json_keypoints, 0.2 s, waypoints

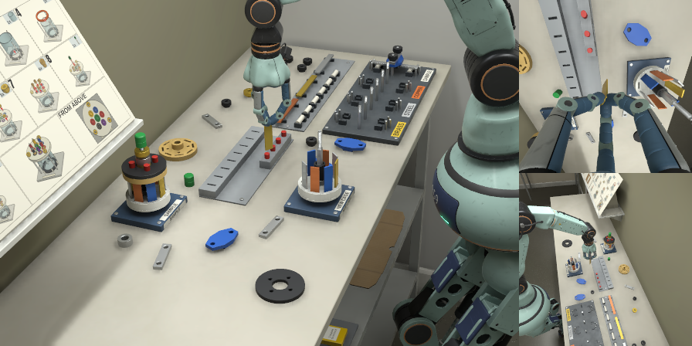R 427 -99 165, 0 -1 -100, -41 91 -1, 0, tips 0 -10 146, 5 4 145, -6 4 145. Base. Camera 636 1422 977, -10 -84 -52, -99 15 -4
{"arm": {"points": [426.2, -98.1, 284.6, 430.9, -108.0, 164.7, 422.7, -89.7, 164.6], "thumb": [0.0, -9.8, 145.9], "index": [5.4, 4.1, 145.5], "middle": [-6.0, 4.4, 145.2]}, "base": [0.0, 0.0, 0.000]}

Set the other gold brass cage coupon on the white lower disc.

{"arm": {"points": [399.8, -57.6, 283.6, 406.1, -65.3, 163.6, 392.9, -50.2, 163.6], "thumb": [0.0, 2.5, 139.1], "index": [-8.6, -5.0, 136.1], "middle": [7.7, -3.9, 136.1]}, "base": [0.0, -0.2, 0.000]}
